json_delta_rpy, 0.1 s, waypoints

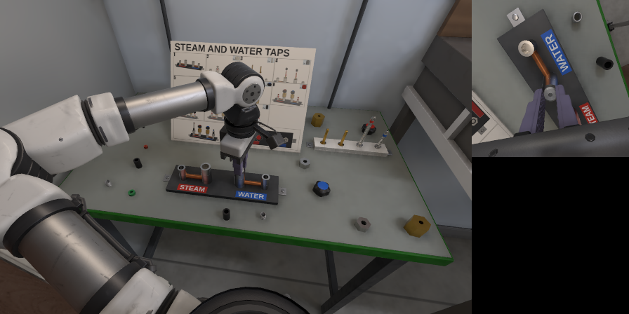R 632 58 83, 0 0 -100, -96 27 0, 17. Base. Head 8 46. Camera 250 12 517, 69 10 -72, 15 -99 0

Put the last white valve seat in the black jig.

{"arm": {"position": {"x": 0.0, "y": 0.1, "z": 0.1}, "rotation": {"roll": 0.0, "pitch": 0.0, "yaw": -0.1}, "grip": 0.24}, "base": {"forward": -0.1, "left": 0.0, "turn_left": 0.0}, "head": {"pan": -0.2, "tilt": 0.0}}
